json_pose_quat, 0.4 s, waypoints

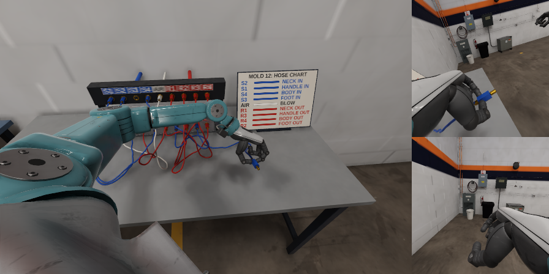R 395 -476 1066, 68 21 -70, 52 -81 26, 16, tips 17 25 106, 17 69 108, 6 43 74. L 485 184 997, -23 -41 -88, -80 60 -7, 3, tips 19 -34 106, 18 -60 108, 6 -45 63. Base. Head 42 42. Camera 105 56 1450, 55 50 -67, 67 -74 0
{"right": {"position": [0.395, -0.476, 1.066], "rotation": [0.012, 0.871, 0.305, 0.384], "gripper": 0.016, "thumb": [0.017, 0.025, 0.106], "index": [0.017, 0.069, 0.108], "middle": [0.006, 0.043, 0.074]}, "left": {"position": [0.485, 0.184, 0.997], "rotation": [0.199, 0.424, -0.872, 0.138], "gripper": 0.003, "thumb": [0.019, -0.034, 0.106], "index": [0.018, -0.060, 0.108], "middle": [0.006, -0.045, 0.063]}, "base": [0.000, 0.000, 0.000], "head": [0.734, 0.734]}

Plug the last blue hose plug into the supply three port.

{"right": {"thumb": [0.017, 0.024, 0.106], "index": [0.017, 0.070, 0.108]}, "left": {"position": [0.484, 0.189, 1.087], "rotation": [0.201, 0.437, -0.865, 0.142], "gripper": 0.000, "thumb": [0.021, -0.055, 0.092], "index": [0.023, -0.038, 0.092]}, "head": [0.733, 0.734]}
